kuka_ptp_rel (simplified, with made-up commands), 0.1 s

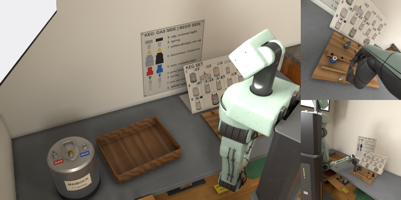R joints 82 5 116 20 -89 -30, 234 -463 817, 0 -1 -100, 69 -73 0, 0, tips 22 43 129, 25 66 131, 8 53 78, -13 51 69. Torso joints 590. Base. Camera -234 819 2115, 51 -58 -64, -76 -64 -3

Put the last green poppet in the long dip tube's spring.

PTP_REL {A1 -1.96, A2 -1.44, A3 2.76, A4 -0.21, A5 -1.42, A6 0.89}
